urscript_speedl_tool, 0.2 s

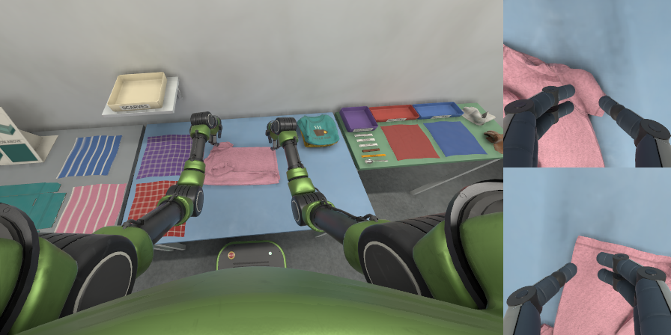R 112 786 569, 1 100 3, 40 2 -92, 24, tips 0 -21 146, 12 20 146, -12 20 147. L -186 781 598, -1 100 3, 32 -3 95, 29, tips 0 23 145, 12 -23 146, -12 -23 146. Base. Camera 1619, 0 88 48, 100 0 0

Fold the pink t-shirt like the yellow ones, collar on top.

speedl(in_tool([0.003, -0.014, 0.066, -0.11, -0.04, 0.07]), a=5) # right
rq_move(206) # right
set_thumb([0.000, 0.000, 0.000]) # right
set_index([0.000, 0.000, 0.000]) # right
set_middle([0.000, 0.000, 0.000]) # right
speedl(in_tool([0.025, 0.000, 0.071, 0.11, -0.04, -0.03]), a=5) # left
rq_move(192) # left
set_thumb([0.000, 0.021, 0.012]) # left
set_index([0.000, -0.014, 0.008]) # left
set_middle([0.000, -0.009, 0.008]) # left
set_base([0.000, 0.000, 0.00])
